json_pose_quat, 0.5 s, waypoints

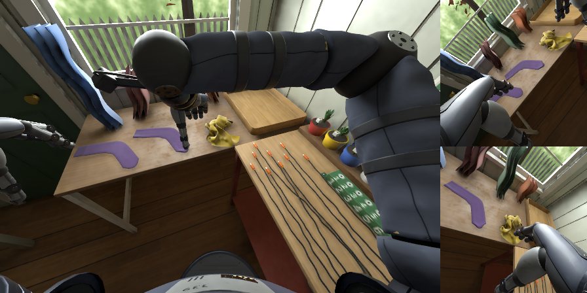R 433 85 327, 0 0 -100, 100 0 0, 96, tips 15 -12 123, 21 106 124, 4 106 125, -13 107 122, -28 104 102. L 289 334 359, 0 0 -100, -100 0 0, 96, tips 15 12 123, 21 -106 124, 4 -106 125, -13 -107 122, -28 -104 102. Base. Head 0 48. Camera 129 0 592, 67 0 -74, 0 -100 0
{"right": {"position": [0.433, 0.085, 0.327], "rotation": [0.000, -0.707, -0.707, 0.000], "gripper": 0.096, "thumb": [0.015, -0.012, 0.123], "index": [0.021, 0.106, 0.124], "middle": [0.004, 0.106, 0.125], "ring": [-0.013, 0.107, 0.122], "little": [-0.028, 0.104, 0.102]}, "left": {"position": [0.289, 0.334, 0.359], "rotation": [0.001, 0.707, -0.707, 0.001], "gripper": 0.096, "thumb": [0.015, 0.012, 0.123], "index": [0.021, -0.106, 0.124], "middle": [0.004, -0.106, 0.125], "ring": [-0.013, -0.107, 0.122], "little": [-0.028, -0.104, 0.102]}, "base": [0.000, 0.000, 0.000], "head": [-0.002, 0.837]}

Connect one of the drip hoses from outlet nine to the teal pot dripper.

{"left": {"position": [0.288, 0.334, 0.359]}, "base": [0.087, 0.000, 0.000]}
